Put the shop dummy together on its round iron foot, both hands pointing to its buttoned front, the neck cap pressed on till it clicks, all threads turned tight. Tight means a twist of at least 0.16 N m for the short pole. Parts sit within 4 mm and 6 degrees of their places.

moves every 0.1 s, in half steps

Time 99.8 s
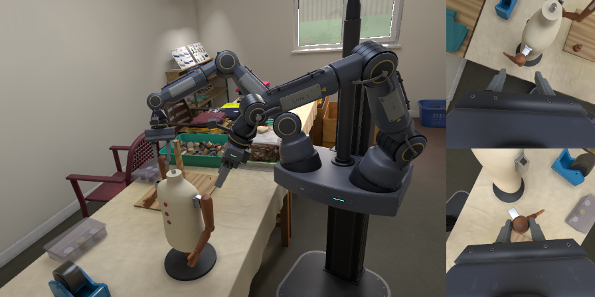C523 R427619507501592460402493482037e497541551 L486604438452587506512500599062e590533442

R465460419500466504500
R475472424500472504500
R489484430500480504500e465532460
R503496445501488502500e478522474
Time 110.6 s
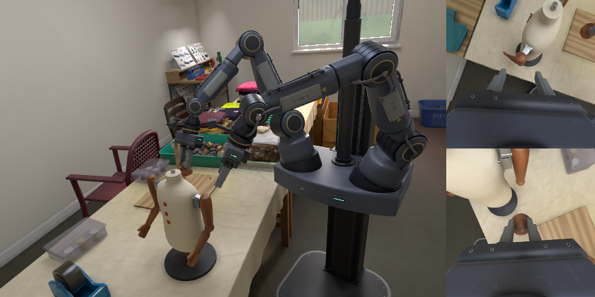C523 R448622502472590466423500564027e523523547 L486604438452587506512500599062e590533442

R515416426500478500500
R513416427500478500500
R513414427500478500500
R514418429500478500500
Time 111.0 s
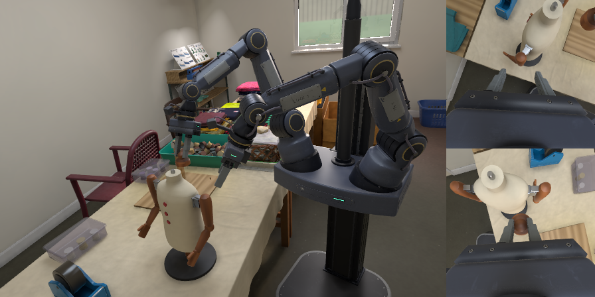C523 R450604486478590463414500551027e525523547 L486604438452587506512500599062e590533442

R514422432498480501500
R510442437497484499500
R503458441499488498500
R496482449500492500500
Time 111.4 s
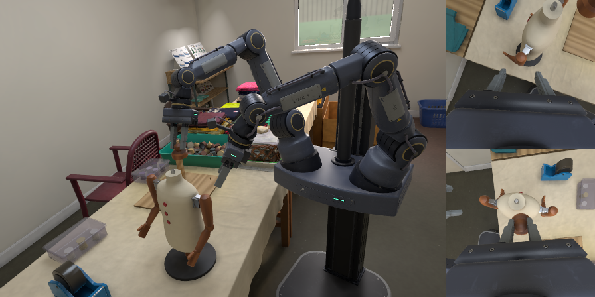C523 R452591472483590460408501540027e522523543 L486604438452587506512500599062e590533442

R494500462
R499504478498498501500
hold
hold
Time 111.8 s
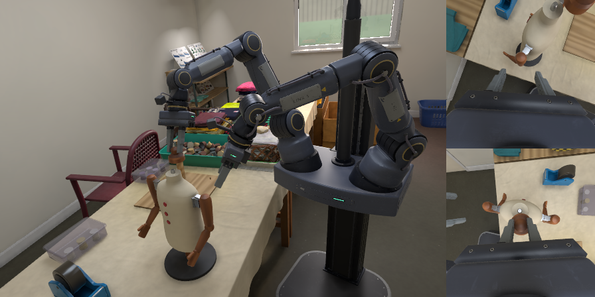C523 R450592466484590459407500538027e519524540 L486604438452587506512500599062e590533442

hold
hold
hold
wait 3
R498498485
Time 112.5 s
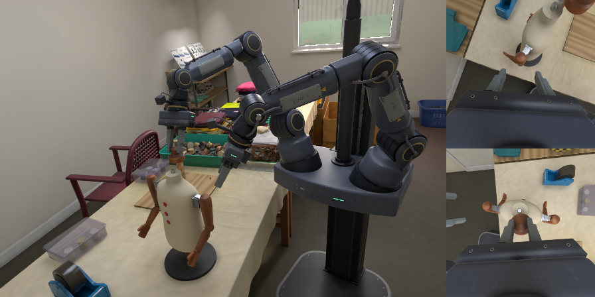C523 R450592466483590459407500538027e519524540 L486604438452587506512500599062e590533442

R493500472501500502500
R491504464503500501500
R491504464
R497512474e479512484
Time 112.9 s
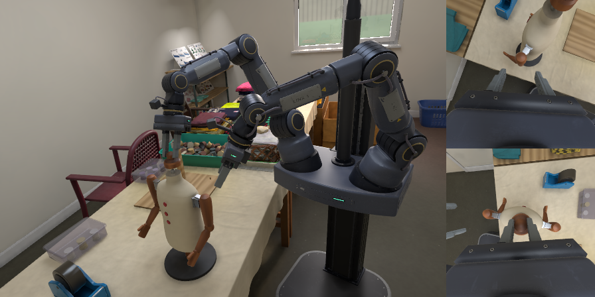C523 R448593459483590460407500538027e515526535 L486604438452587506512500599062e590533442

R499520487
R501522497
R502520499
R503520501
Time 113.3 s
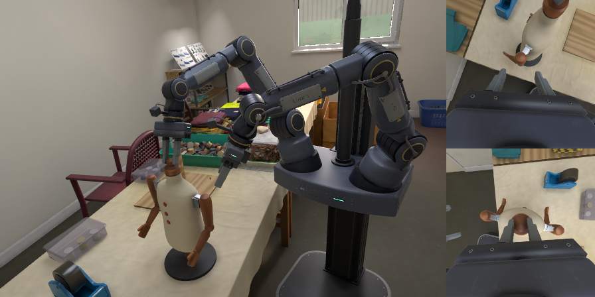C523 R447598458483590460407500538027e513527534 L486604438452587506512500599062e590533442

R503516501
R503514501
R503520501
R503526501
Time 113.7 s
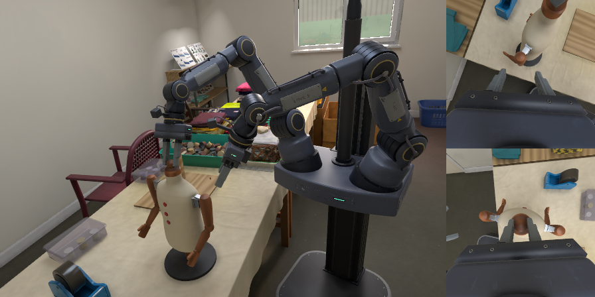C523 R447599457483589459408499538027e512527534 L486604438452587506512500599062e590533442

R504530502
R504530502
hold
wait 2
R504512502
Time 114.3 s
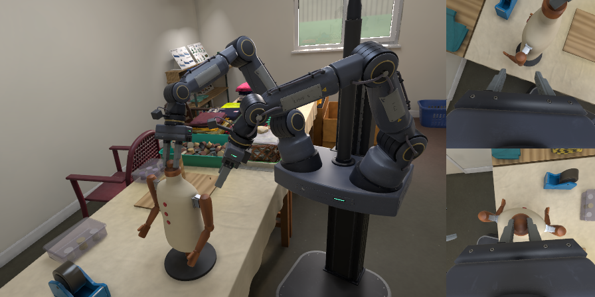C523 R447600458482589459408499538027e512527534 L486604438452587506512500599062e590533442

R504504502
R503496501
R503490501
R505488501
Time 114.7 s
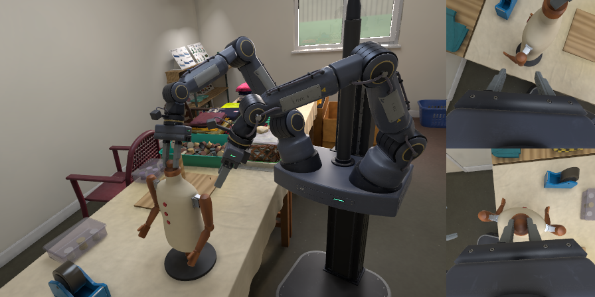C523 R447600458483590460408500538027e512528534 L486604438452587506512500599062e590533442

hold
hold
hold
hold
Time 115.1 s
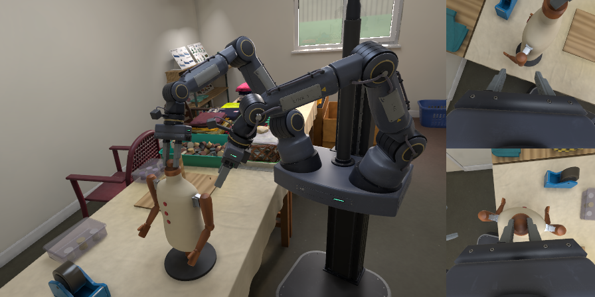C523 R447600458483590460407500538027e512527534 L486604438452587506512500599062e590533442

hold
R503496501
R503500501500500500526
R503500501
hold
